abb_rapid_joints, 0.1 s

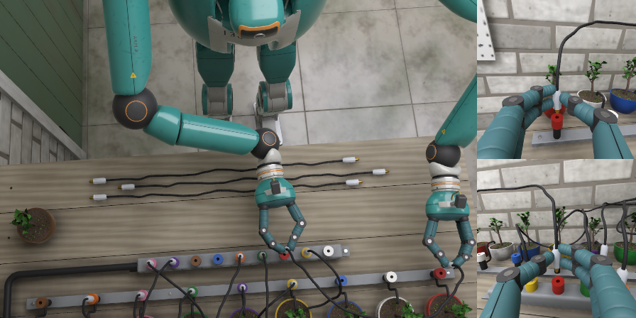R joints 65 20 -86 82 145 76 19, 598 33 100, 99 11 -1, 11 -99 1, 5, tips 0 -11 144, 12 10 146, -12 11 146. L joints 73 66 -111 82 -53 -53 -112, 657 378 112, 99 -10 -3, -10 -99 -4, 5, tips 0 12 144, 12 -9 146, -12 -10 147. Torso joints 482. Base. Camera 707 -79 1221, -27 2 -96, 8 100 0
T_ROB_R: MoveAbsJ [65.5,19.5,-86.4,82.4,145.3,76.0,19.2], vmax, fine, tool0;
T_ROB_R: g_MoveTo 5.0;
T_ROB_R: Set_thumb [0.0,-11.2,143.8];
T_ROB_R: Set_index [11.5,10.3,146.1];
T_ROB_R: Set_middle [-11.5,11.5,146.0];
T_ROB_L: MoveAbsJ [73.5,65.6,-110.9,82.4,-53.2,-53.4,-112.2], vmax, fine, tool0;
T_ROB_L: g_MoveTo 4.6;
T_ROB_L: Set_thumb [0.0,12.2,144.0];
T_ROB_L: Set_index [11.5,-8.7,146.2];
T_ROB_L: Set_middle [-11.5,-10.2,146.5];
Set_torso [481.9];
Set_base [0.0,0.0,0.0];

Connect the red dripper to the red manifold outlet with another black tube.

T_ROB_R: MoveAbsJ [64.6,17.7,-86.2,78.8,144.8,75.7,19.8], vmax, fine, tool0;
T_ROB_R: g_MoveTo 0.0;
T_ROB_R: Set_thumb [0.0,18.8,124.8];
T_ROB_R: Set_index [11.5,-14.7,132.1];
T_ROB_R: Set_middle [-11.5,-14.0,132.5];
T_ROB_L: MoveAbsJ [72.2,62.6,-110.3,77.8,-53.9,-53.6,-110.4], vmax, fine, tool0;
T_ROB_L: g_MoveTo 0.0;
T_ROB_L: Set_thumb [0.0,-16.7,126.6];
T_ROB_L: Set_index [11.5,15.2,132.7];
T_ROB_L: Set_middle [-11.5,15.8,133.0];
